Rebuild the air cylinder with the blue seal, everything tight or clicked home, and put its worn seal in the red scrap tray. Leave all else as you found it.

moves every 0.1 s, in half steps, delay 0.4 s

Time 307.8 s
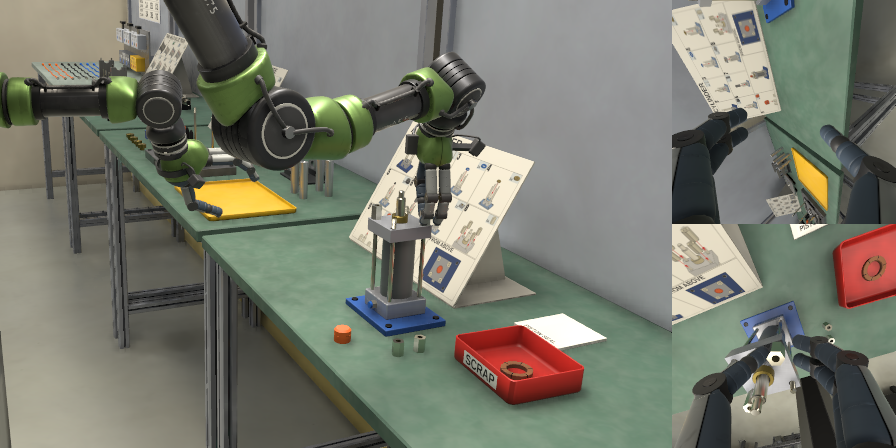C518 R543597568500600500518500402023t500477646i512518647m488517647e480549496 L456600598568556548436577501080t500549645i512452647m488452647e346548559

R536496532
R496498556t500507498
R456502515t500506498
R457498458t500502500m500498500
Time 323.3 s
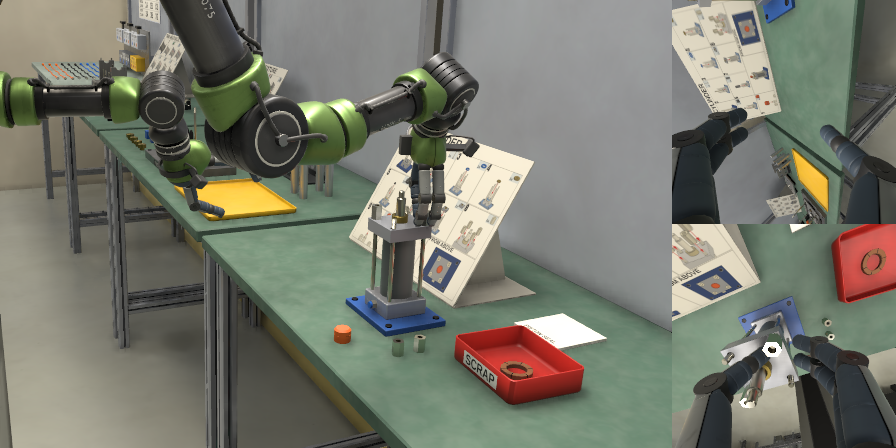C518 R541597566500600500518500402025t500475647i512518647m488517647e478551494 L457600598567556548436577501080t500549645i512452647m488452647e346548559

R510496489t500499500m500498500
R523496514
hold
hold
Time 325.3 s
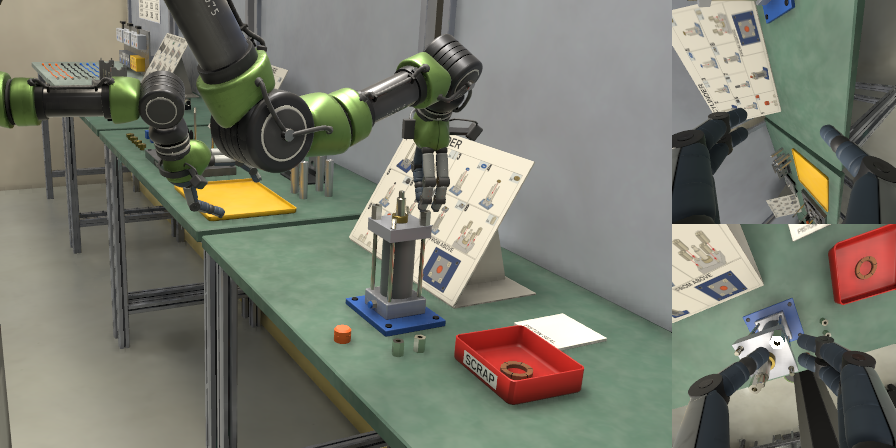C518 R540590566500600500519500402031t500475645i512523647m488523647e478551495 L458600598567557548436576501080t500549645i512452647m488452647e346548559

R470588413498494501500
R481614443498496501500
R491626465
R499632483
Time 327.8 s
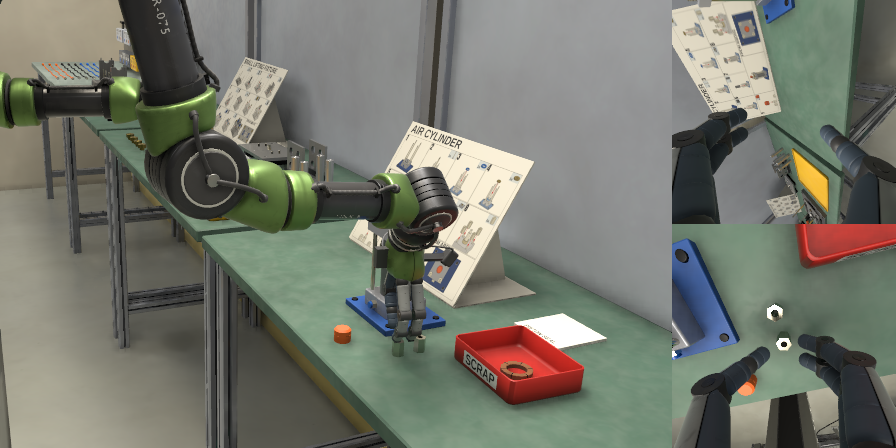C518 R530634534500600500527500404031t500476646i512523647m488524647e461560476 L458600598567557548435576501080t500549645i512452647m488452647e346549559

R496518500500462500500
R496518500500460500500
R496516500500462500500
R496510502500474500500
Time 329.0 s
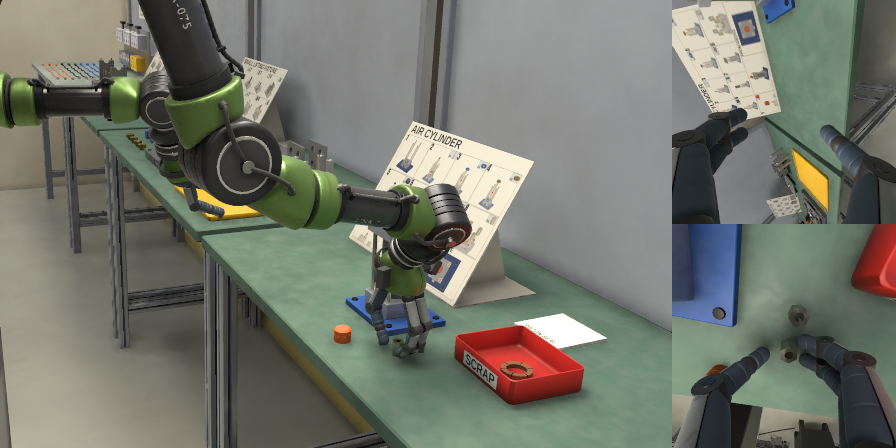C518 R529641534500600500568500427031t500476646i512523647m488524647e470557481 L457600598567556548436576501080t500549645i512452647m488452647e346548559

R501498497t500506500m500495500
Rt500506500i500494500m500495500
Rt500506500i500494500m500495500
Rt500506500i500494500m500495500
Ri500494500m500495500
Rt500501499i500499499m500495500
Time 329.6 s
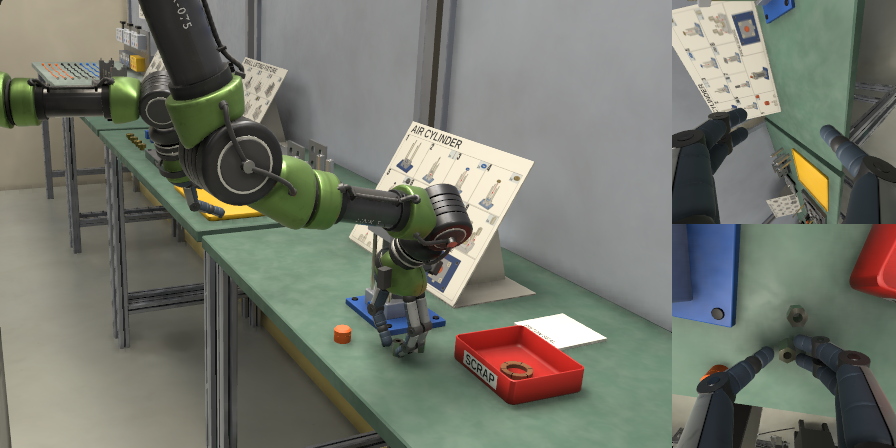C518 R529641534500600500568500427021t500481646i512518647m488519647e470557481 L458600598567557548435576501080t500549645i512452647m488452647e346548559

Rt500505498i500496498m500497499
Rt500512495i500491496m500494497
Rt500517492i500488495m500491495
Rt500512495i500489496m500493497
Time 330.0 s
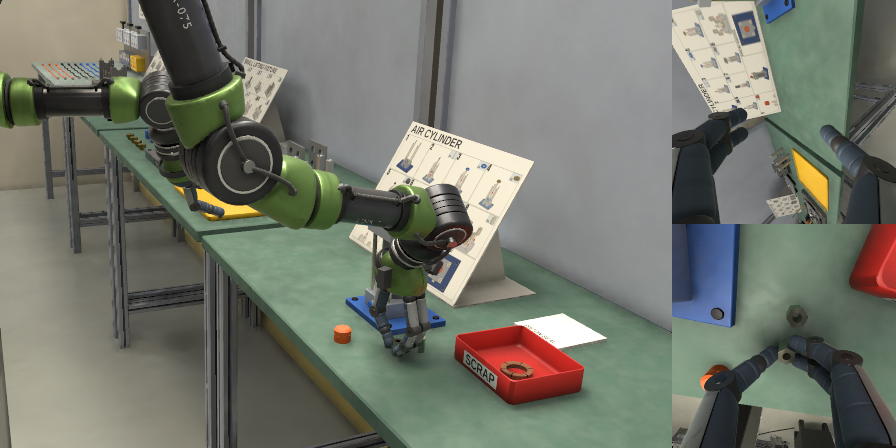C518 R529641534500600500568500427011t500486646i512514647m488514647e470557481 L457600598567556548435576501080t500549645i512452647m488452647e346548559

Rm500493497
Ri500488496
R499496498
R499494498
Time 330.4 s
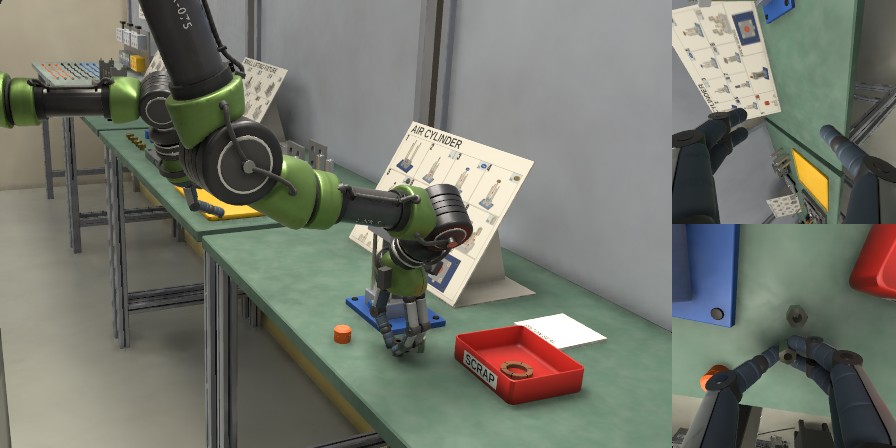C518 R529641534500600500568500427007t500489645i512513647m488512646e470557481 L458600598567557548435576501080t500549645i512452647m488452647e346548559

R499490498
R497482499
R497462499
R500438500500502500500
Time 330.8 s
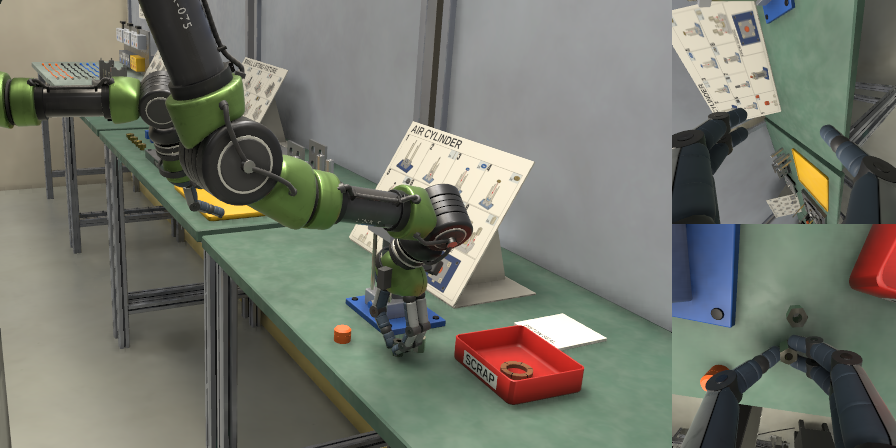C518 R529641534500600500568500427006t500489645i512513647m488512646e470557481 L458600598567557548435576501080t500549645i512452647m488452647e346548559

R506420504500508500500
R513408510498516501500
R522404515498522501500t500512495i500487495m500491497
R526404519500528500500t500510496i500488495m500493497
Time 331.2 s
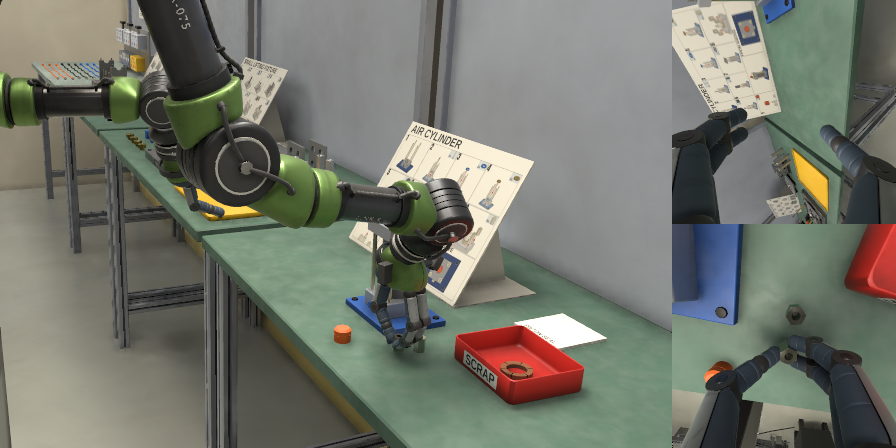C518 R529638534500600500568500427006t500489645i512513647m488512646e469557481 L458600598567557548435576501080t500549645i512452647m488452647e346548559

R530404519500530500500
R529404520500530500500
R529404520500530500500
R529406520500530500500
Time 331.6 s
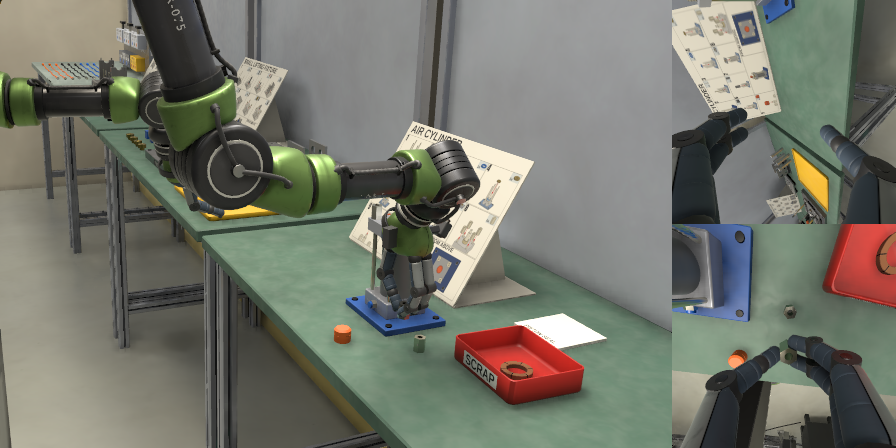C518 R531623535500600500563500422006t500489645i512513647m488512646e467558480 L457600598567556548436576501080t500549645i512452647m488452647e346548559

R530406524500528500500
R528408529500524500500
R525414542500512500500
R520422555500498500500
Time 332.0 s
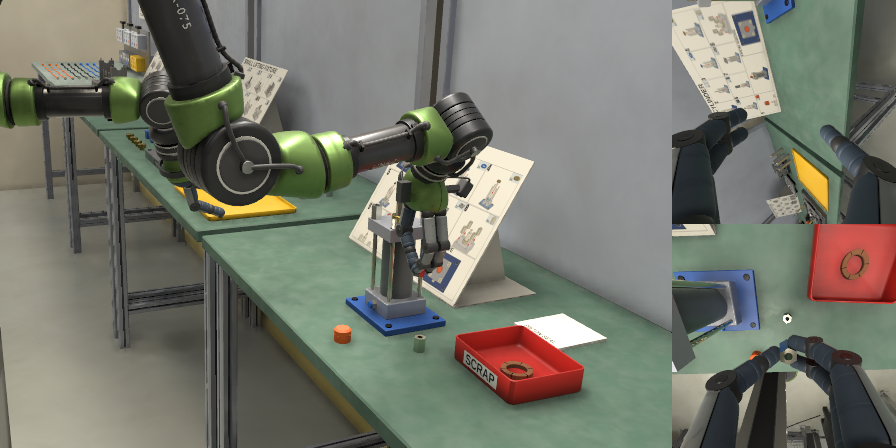C518 R537607539500600500547500412006t500489645i512513647m488512646e470557481 L458600598567557548435576501080t500549645i512452647m488452647e346548559

R513434571500482500500
R505446581500468500500
R497460582500460500500
R489472579502456499500
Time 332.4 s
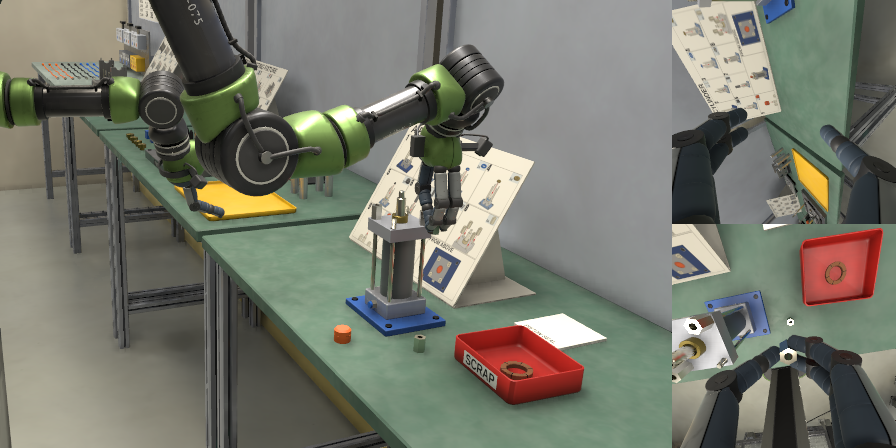C518 R542591544500600500534500406006t500489645i512513647m488512646e475554485 L457600598567556548436576501080t500549645i512452647m488452647e346548559

R483484571503454501500
R478490564503452501500
R474496560500452500500
R473502558500452500500
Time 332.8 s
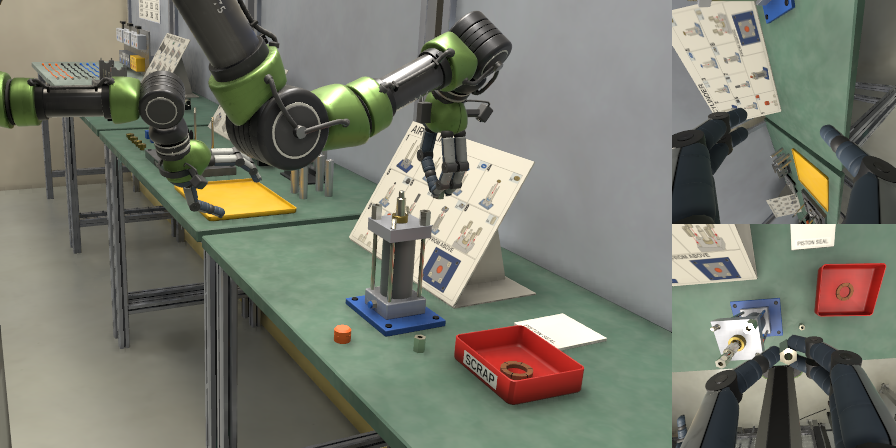C518 R544582556500600499545499411006t500489645i512513647m488512646e484548495 L458600598567556548435576501080t500549645i512452647m488452647e346548559

R472504556500454500500
R471508554500454500500
R474522546500460500500
R478540536500468500500
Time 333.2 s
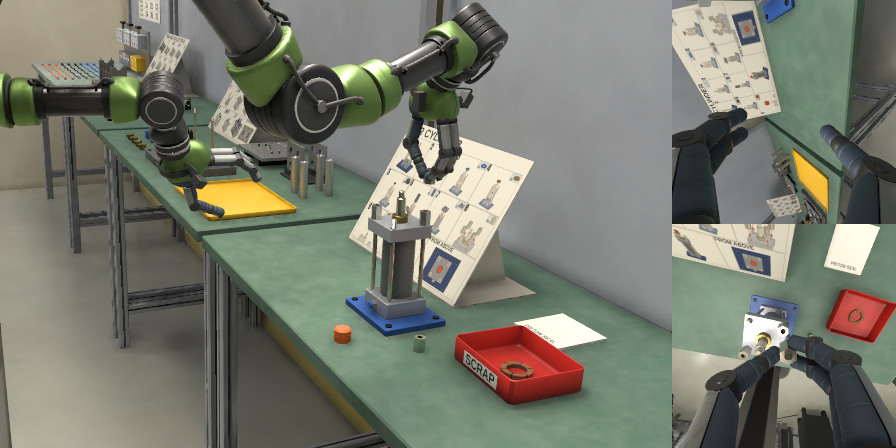C518 R541579570500600500571500429006t500489645i512513647m488512646e488542503 L457600598567556548436576501080t500549645i512452647m488452647e346548559

R485554520
R491556508502492499500i500487494m500493497
R496540500t500512495i500486494m500491497
R497520497t500510496i500488495m500493498
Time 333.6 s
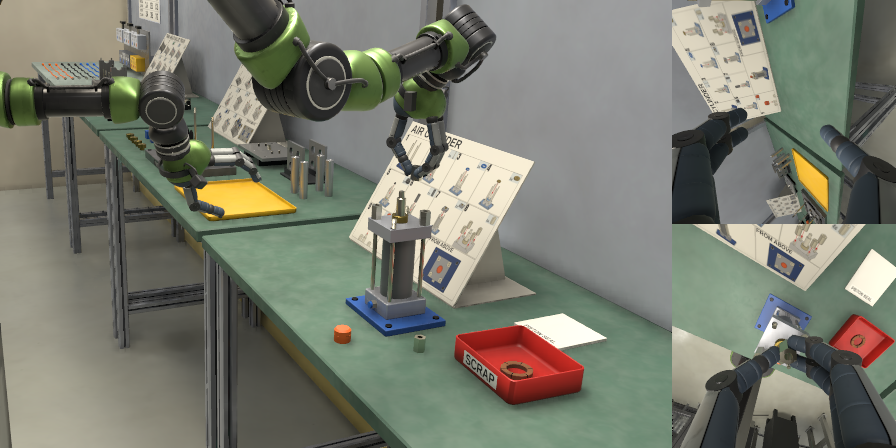C518 R536581579500600499587500451006t500489645i512513647m488512646e490536512 L457600598567557548435576501080t500549645i512452647m488452647e346548559

hold
hold
hold
hold
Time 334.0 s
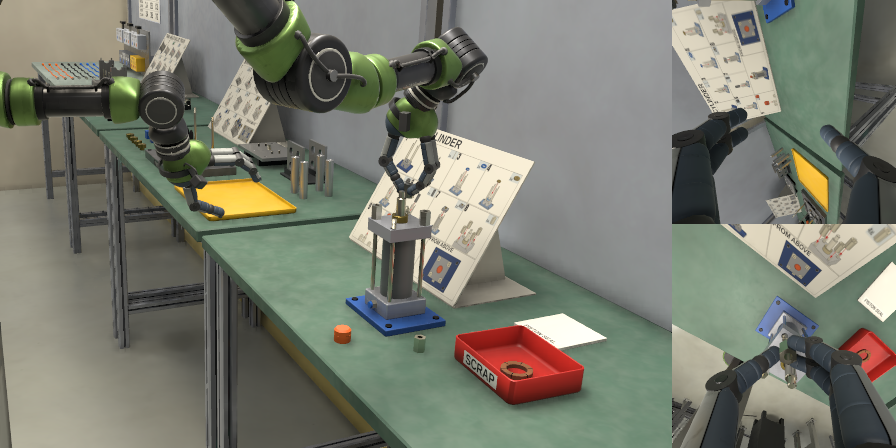C518 R534591583500600500591500459006t500489645i512512647m488512646e490535514 L457600598567557548436576501080t500549645i512452647m488452647e346548559

hold
R499506498
R499514498
R497518499
R497514499
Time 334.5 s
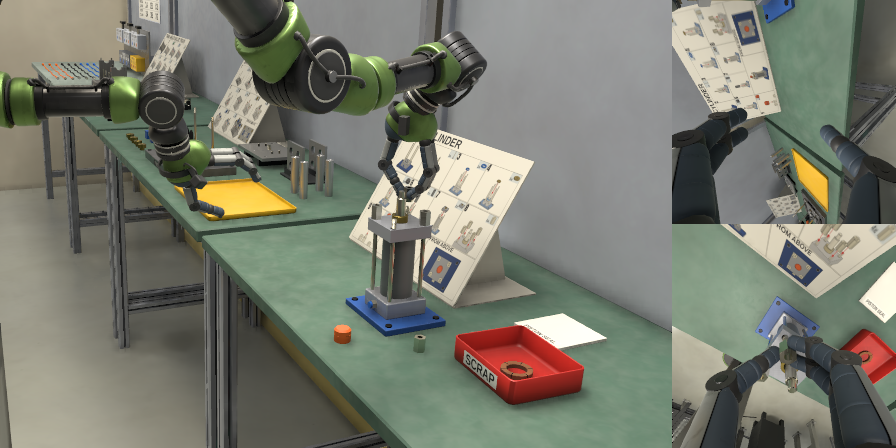C518 R534591583500600500591500459006t500489645i512512647m488512646e490535514 L457600598567557548436576501080t500549645i512452647m488452647e346548559

R495508498
R493504494
R499502492
R503500492
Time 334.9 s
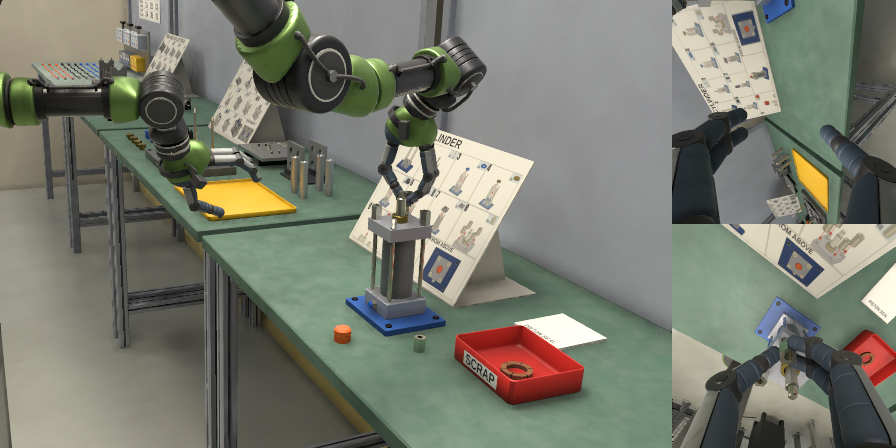C518 R534594583500600500591500459006t500489645i512512647m488512646e490535514 L457600598567557548436576501080t500549645i512452647m488452647e346548559

R505500498i500487495m500492497
R505500502t500512495i500487494m500492496
R500500504t500513494i500485493m500491496
R495500504t500515494i500484493m500490496
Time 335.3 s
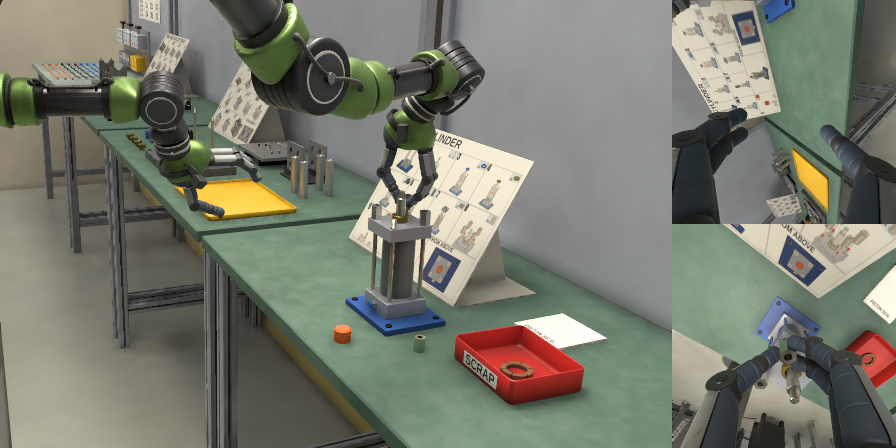C518 R534595582500600500591500459006t500489645i512512647m488512646e489535513 L457600598567557548436576501080t500549645i512452647m488452647e346548559

R496502500t500515493i500485493
R498508495t500512495i500487494m500492497
R499512494t500514494i500485493m500491496
R500514496500504500500t500510496i500488495m500494498
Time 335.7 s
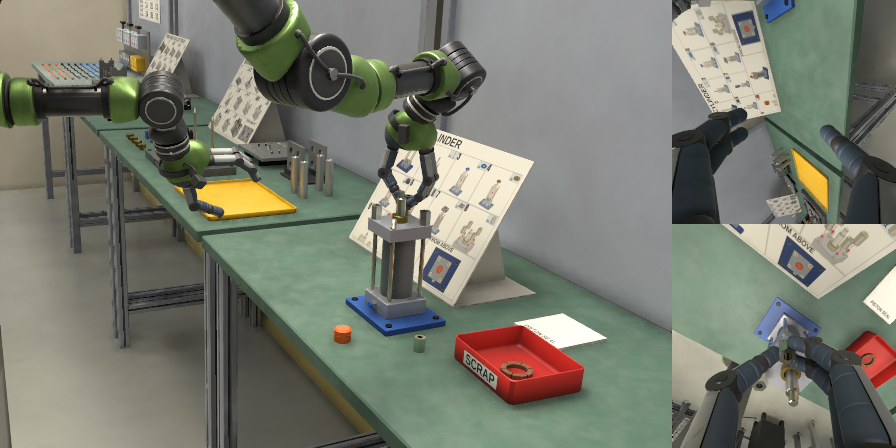C518 R534595583500600500591500459006t500489645i512512646m488511646e490534514 L457600598567556548436576501080t500549645i512452647m488452647e346548559

R501508497500528500500
R501504497500558500500
R501504497500578500500t500512495i500488495m500493497
R501504497501582502500t500514494i500487495m500492497
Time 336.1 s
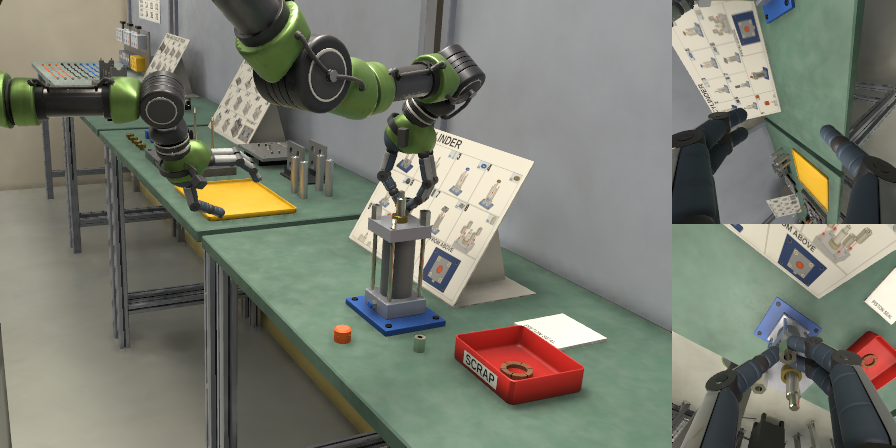C518 R534597583500600500591500459006t500489645i512512646m488511646e490535514 L458600598567557548435576501080t500549645i512452647m488452647e346548559

R501502497503558501500t500516493i500485494m500490496
Rm500491496
R498502496500510500500i500486494
hold
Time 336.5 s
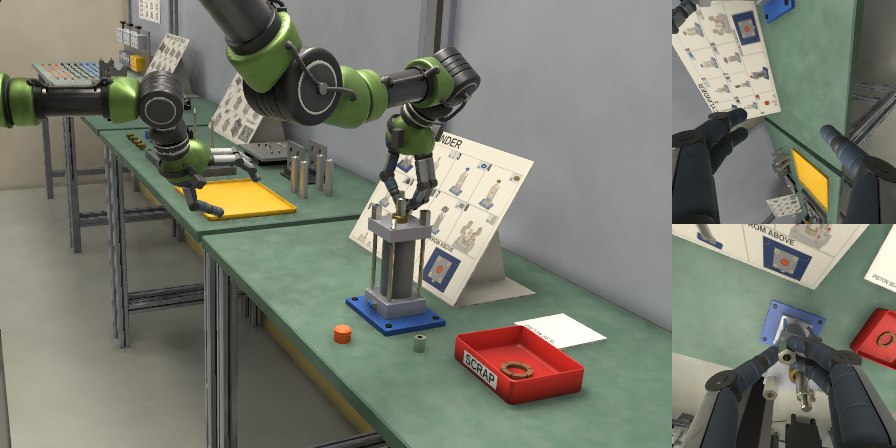C518 R534597583500600499573500432006t500488645i512511646m488511646e487538511 L457600598567556548436576501080t500549645i512452647m488452647e346548559

hold
R501500493t500512495i500489496m500493498
R501498487t500504498i500496498m500498499
R500498465500492500500t500499500i500501500m500501500
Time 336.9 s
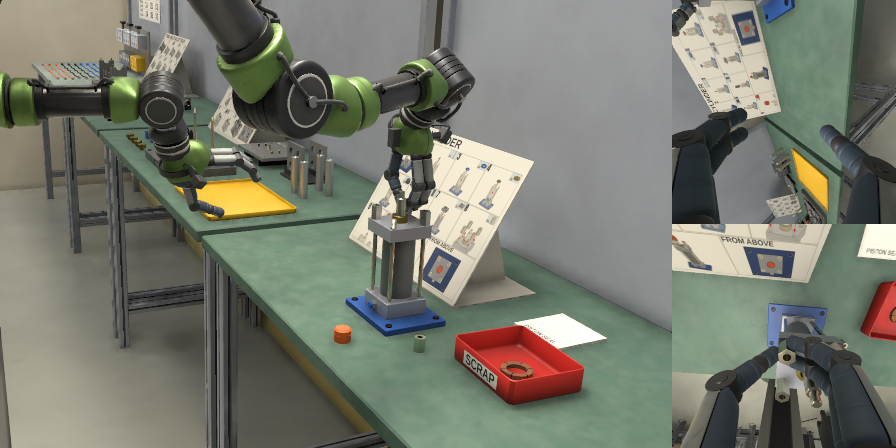C518 R534597583500600500559500419005t500489645i512511646m488511645e484542507 L457600598567557548436576501080t500549645i512452647m488452647e346548559

R503496451500484500500t500499500i500502500m500502500
R522498481500476500500t500499499i500504500m500505500
R539498529500474500500t500502498i500504500m500505500
R504500549500474500500m500507501
R457500532499476498500t500507497i500502500m500502501
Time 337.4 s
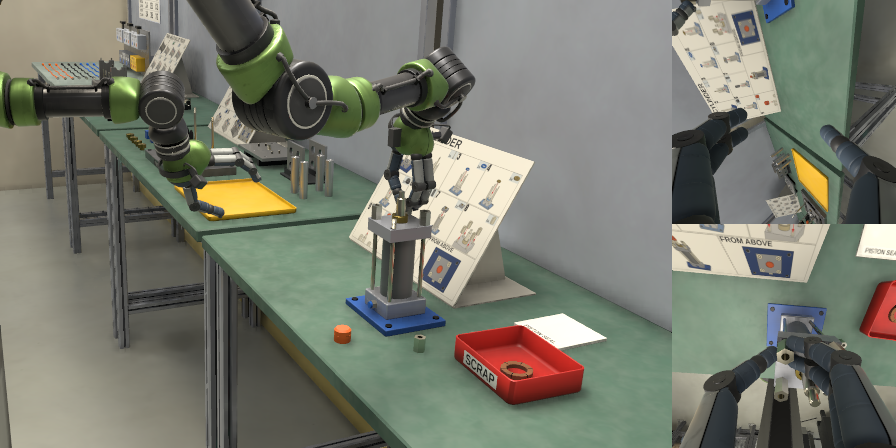C518 R535597582500600500559500419009t500485646i512511646m488510645e484543507 L457600598567557548436576500080t500549645i512452647m488452647e346548559

R453502477500474500500t500502499
R490498437500476500500i500501500m500496500
R533498466500482500500t500499501i500499500m500494499
R549496522t500499501m500498500
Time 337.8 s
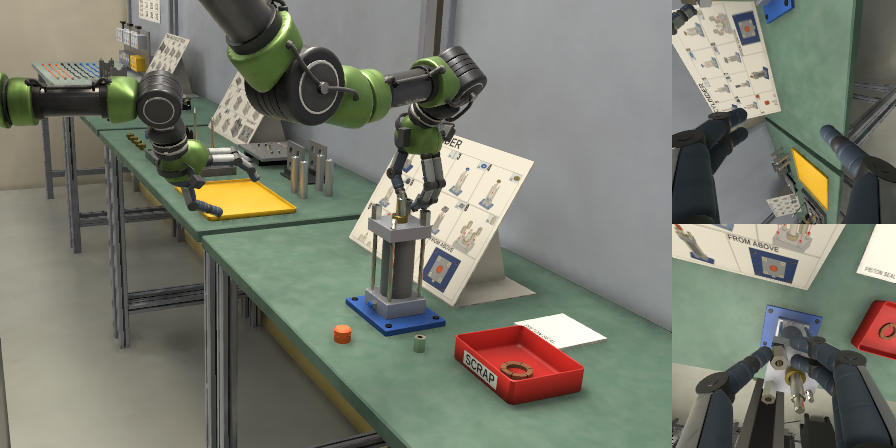C518 R538597583500600500570500429017t500481646i512515646m488515645e489537511 L457600598567556548436577501080t500549645i512452647m488452647e346548559

R506496550
R460496537m500501500
R455502478t500505498
R492500438t500501499
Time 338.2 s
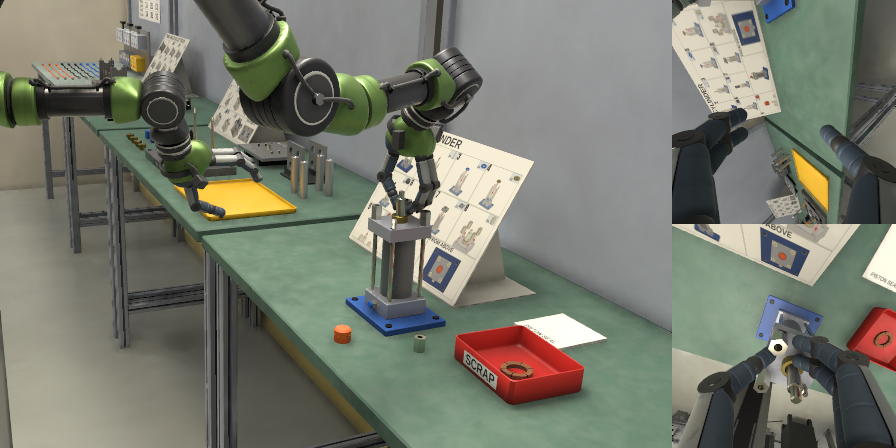C518 R535597579500600500580500440018t500482645i512517646m488515646e486541508 L458600598567557548436576501080t500549645i512452647m488452647e346548559

R534498463m500493498
R548496520m500498499
R505496550
R460496537m500501501
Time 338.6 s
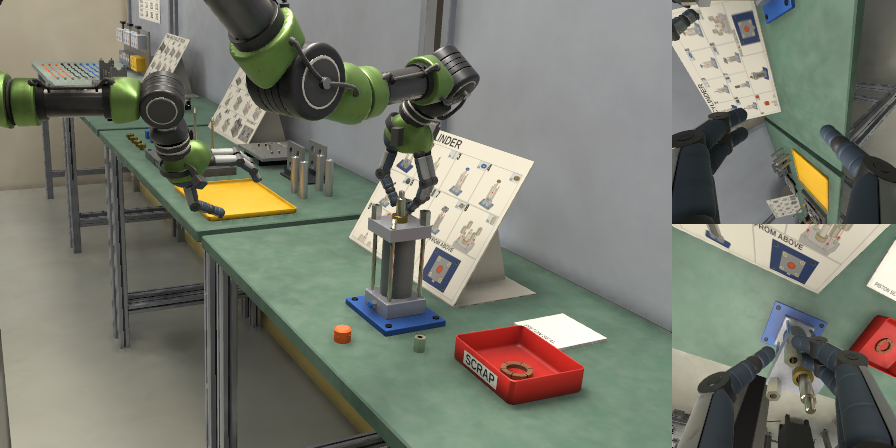C518 R533597584500600500581500441021t500482646i512518647m488522648e486538511 L458600598567557547435576501080t500549645i512452647m488452647e346549559

R456502480t500505499
R492500438t500501500
R535498465m500494498
R550496520m500498499
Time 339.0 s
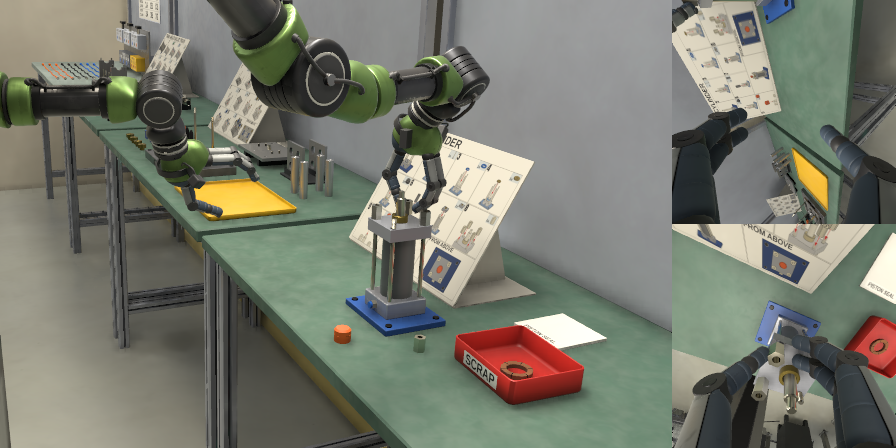C518 R537597583500600500581500441021t500478646i512517647m488516646e490535513 L457600597567556548436577501080t500549645i512452647m488452647e346548559

R505494550
R457496536t500506499
R456502480t500505499
R494500437t500501500i500501500
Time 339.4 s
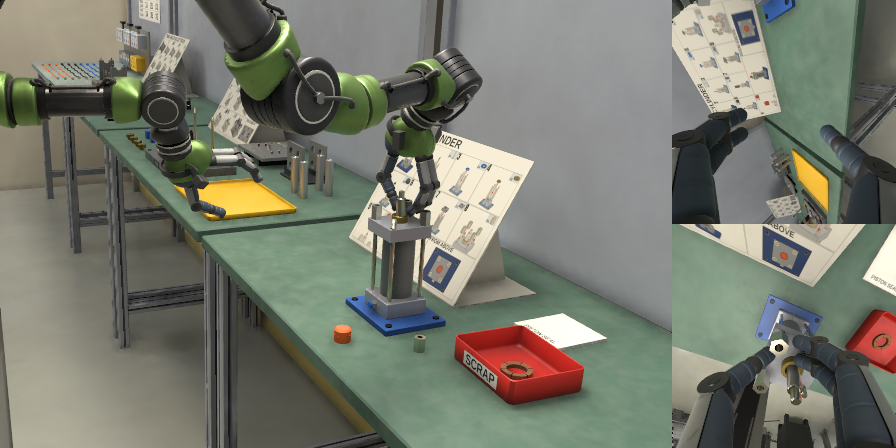C518 R535597579500600500581500441019t500481645i512517647m488516646e486541508 L458600598567557548435576500080t500549645i512452647m488452647e346548559

R537500464i500499500m500494499
R548498520m500498500
R505496550
R457496536t500506498m500501500
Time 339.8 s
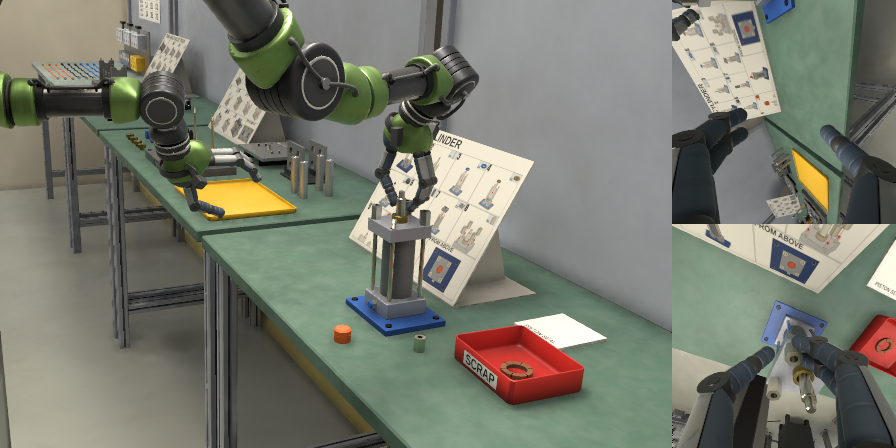C518 R533597584501600500581500441022t500482646i512518647m488522647e486538511 L458600598567557547435576501080t500549645i512452647m488452647e346549559

R456500480t500505498
R492498438t500502500
R537498464
R550498520t500499500i500498499
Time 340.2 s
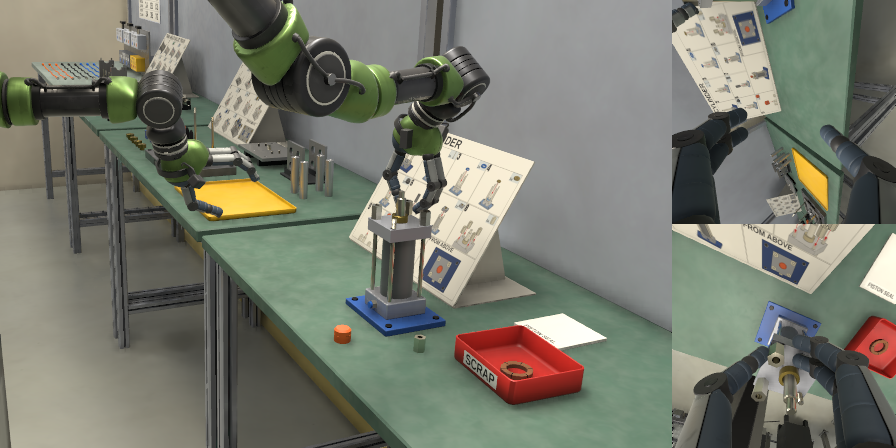C518 R537597583500600500581500441022t500478647i512518647m488516646e491534513 L457600597567556548436577501080t500549645i512452647m488452647e346548559

R505496550
R458496538t500506498
R456502480t500505499
R494500437t500502500m500498500
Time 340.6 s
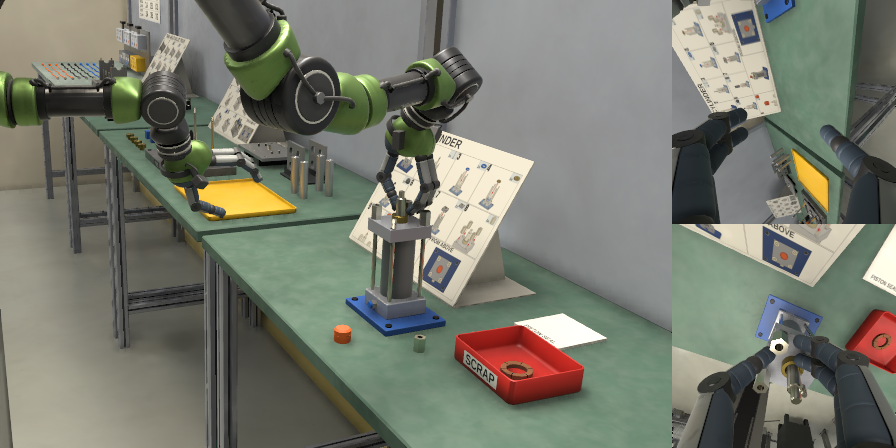C518 R535597579500600500581500441019t500482646i512518647m488517646e486541508 L458600598567557548435576500080t500549645i512452647m488452647e346548559

R536498462m500494499
R548496520m500498500
R505496550
R458496538m500501500
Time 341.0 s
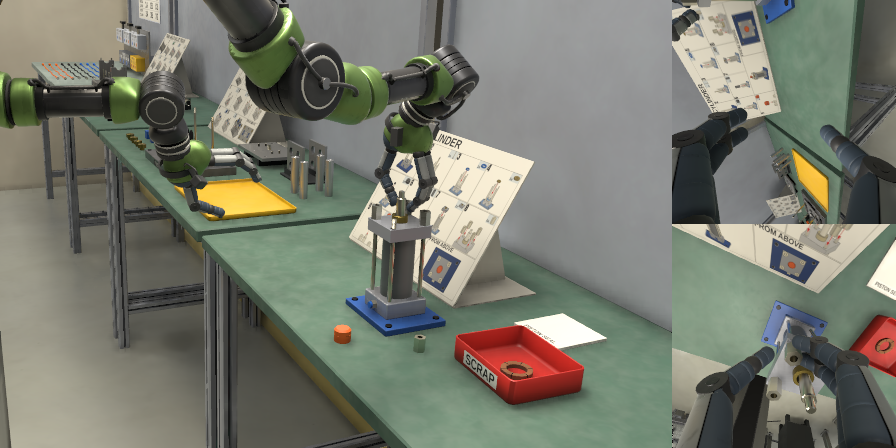C518 R533597584501600500581500441022t500481645i512519647m488522647e486538511 L458600598567557547435576501080t500549645i512452647m488452647e346549559

R456502480t500505499
R495500439t500501499
R537500464m500494499
R550496520t500499500m500498500
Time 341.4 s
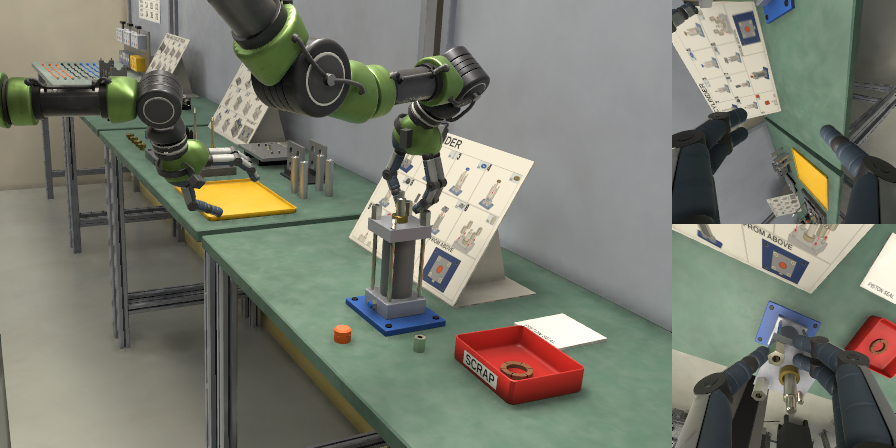C518 R537597583500600500581500441022t500478646i512518646m488517647e490535513 L457600597567556548436577501080t500549645i512452647m488452647e346548559

R504496549
R459496542t500506499
R459502505t500505499m500501500
R494498481t500502500
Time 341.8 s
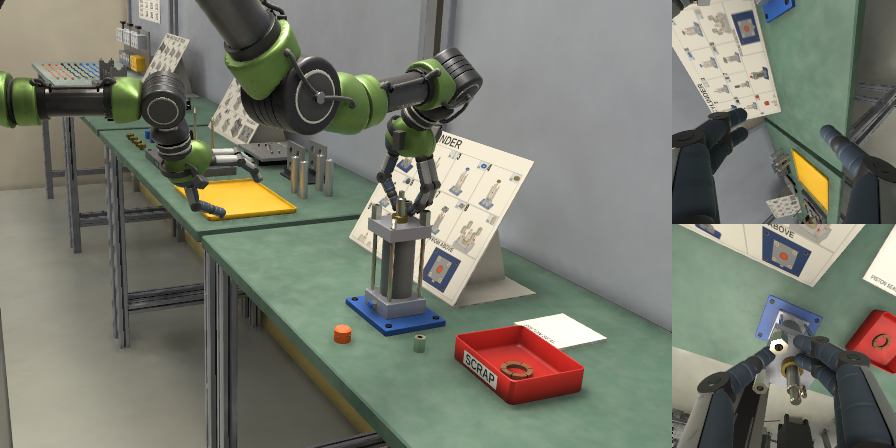C518 R535597579500600500581500441019t500481645i512518647m488517646e486540508 L458600598567557548435576500080t500549645i512452647m488452647e346548559

R515498474m500492498
Rm500494498
Rm500498499
hold
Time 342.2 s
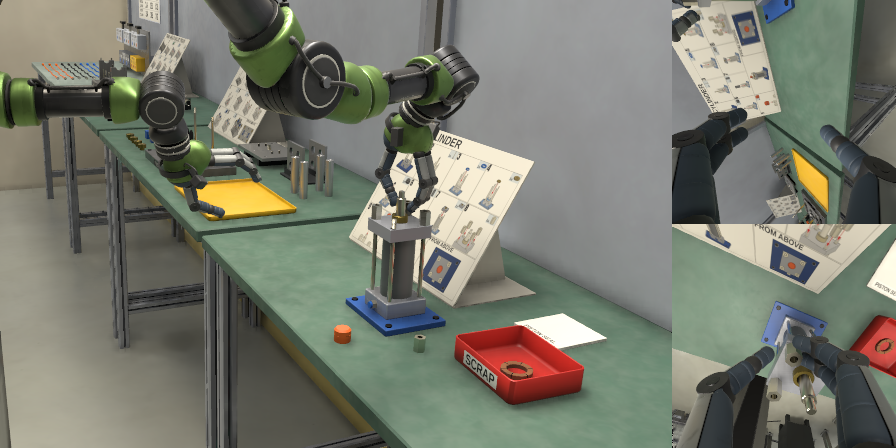C518 R533597585500600500580499441023t500481645i512518646m488524648e487537512 L458600598567557547435576501080t500549645i512452647m488452647e346549559

hold
Rt500500499
hold
R500498496
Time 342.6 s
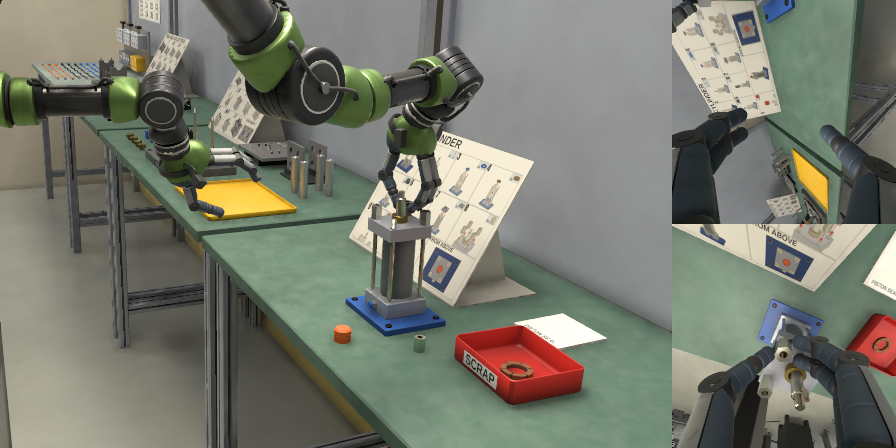C518 R535597582500600500581500441018t500482646i512518646m488516646e488538511 L457600598567556548436576501080t500549645i512452647m488452647e346548559

Rm500501501
hold
Rt500501500
hold
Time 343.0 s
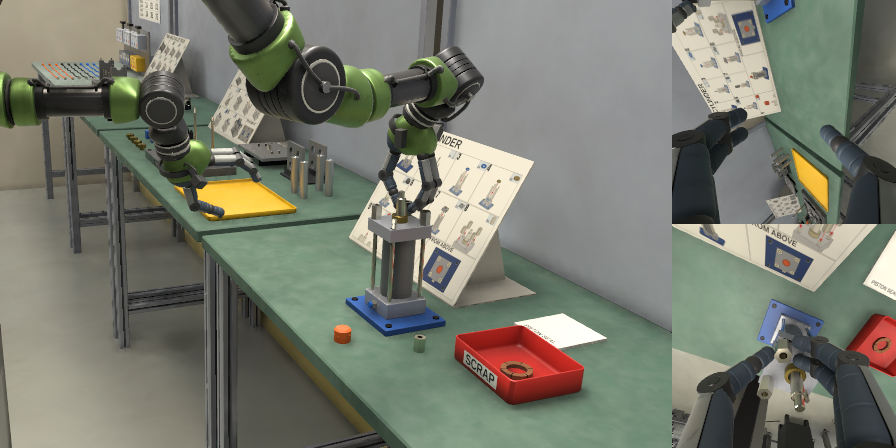C518 R535597582500600500581500441019t500481645i512518646m488517646e488538511 L458600598567557548435576501080t500549645i512452647m488452647e346548559

hold
R496498471
R498498455
R520500487t500502500
R537500539501500502500
R501500556t500503500
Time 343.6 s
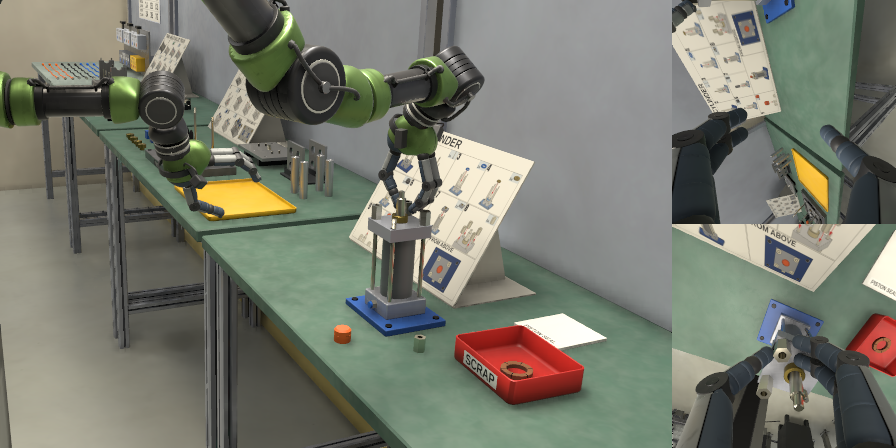C518 R535597582500600500581500441020t500481645i512518646m488518647e488538511 L457600598567557548436576501080t500549645i512452647m488452647e346548559

R459498540t500508498
R456502480
R492498438t500501499
R535498465t500499500m500494498
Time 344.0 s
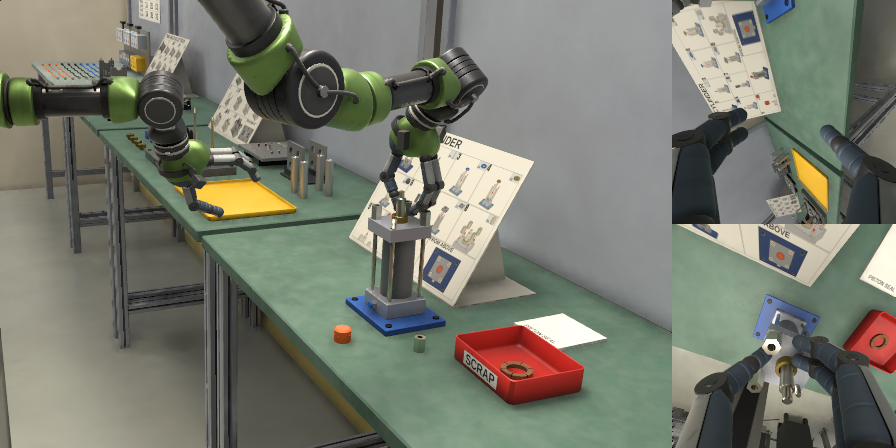C518 R536597580499600500581500441024t500476647i512518646m488516647e489537510 L457600598567556548436577501080t500549645i512452647m488452647e346548559

R548496520m500498499
R505498550
R460498537
R457502482t500505499
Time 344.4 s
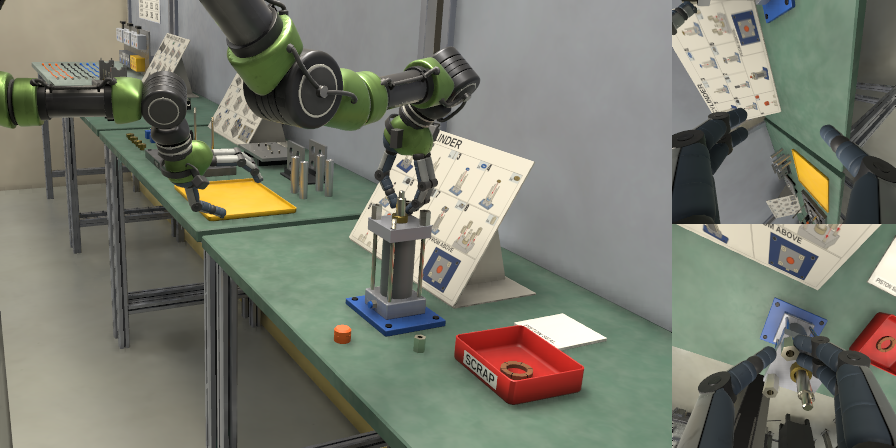C518 R533597581499600500580501441019t500483645i512519647m488519647e486540509 L458600599567557547435576500080t500549645i512452647m488452647e346548559

R495500439t500501500
R537498464m500494499
R550496520m500498500
R504496549
